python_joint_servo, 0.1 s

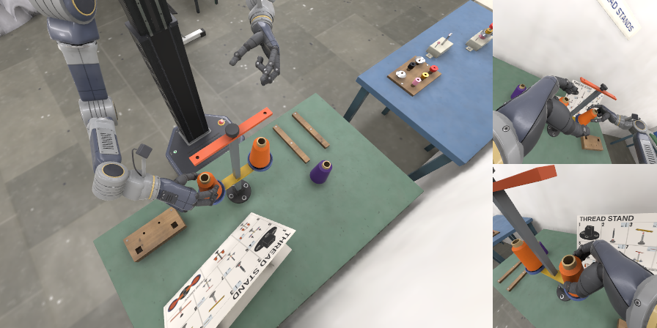R joints 53 28 -43 84 69 -75 -4, 518 -184 258, -10 72 -69, 99 16 2, 45, tips 15 16 124, 24 75 126, 6 76 125, -10 43 56, -22 42 51. L joints 92 64 -122 137 -2 -19 134, 387 69 420, 25 -93 -26, -97 -26 0, 85, tips 16 3 124, 24 -97 126, 6 -97 125, -10 -40 66, -22 -39 60. Torso joints 691. Base. Camera 767 -222 900, -33 23 -92, 61 79 -1
right.servo_j([0.933, 0.481, -0.743, 1.459, 1.209, -1.317, -0.062])
right.gripper.move(0.045)
right.move_thumb(0.015, 0.016, 0.124)
right.move_index(0.024, 0.075, 0.126)
right.move_middle(0.006, 0.076, 0.125)
right.move_ring(-0.010, 0.043, 0.056)
right.move_little(-0.022, 0.042, 0.051)
left.servo_j([1.612, 1.112, -2.134, 2.390, -0.042, -0.336, 2.341])
left.gripper.move(0.085)
left.move_thumb(0.016, 0.003, 0.124)
left.move_index(0.024, -0.097, 0.126)
left.move_middle(0.006, -0.097, 0.125)
left.move_ring(-0.010, -0.040, 0.066)
left.move_little(-0.022, -0.039, 0.060)
torso.move(0.691)
base.move(0.000, 0.000, 0.000)

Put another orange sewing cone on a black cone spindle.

right.servo_j([0.926, 0.487, -0.742, 1.453, 1.211, -1.312, -0.061])
right.gripper.move(0.030)
right.move_thumb(0.017, 0.045, 0.117)
right.move_index(0.023, 0.063, 0.123)
right.move_middle(0.006, 0.059, 0.120)
right.move_ring(-0.010, 0.044, 0.055)
right.move_little(-0.022, 0.041, 0.051)
left.move_thumb(0.015, 0.003, 0.124)
left.move_little(-0.021, -0.039, 0.059)
